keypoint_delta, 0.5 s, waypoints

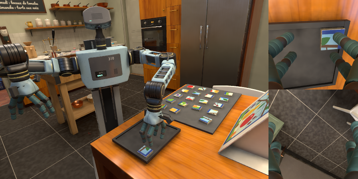R -409 266 525, 0 100 1, 100 0 -7, 112, tips 19 -66 131, 19 66 131, -19 66 131, -19 -66 131. L 44 455 566, -9 99 -10, -70 -13 -70, 59, tips 19 38 131, 19 -37 131, -19 -37 131, -19 37 131. Base. Camera 526, -3 36 93, 100 9 0

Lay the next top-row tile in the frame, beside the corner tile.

R501499501500501499500501499i500500500m500500500r500500500 L683499604504507514520496512t500500500i500500500m500500500r500501500 B500500500
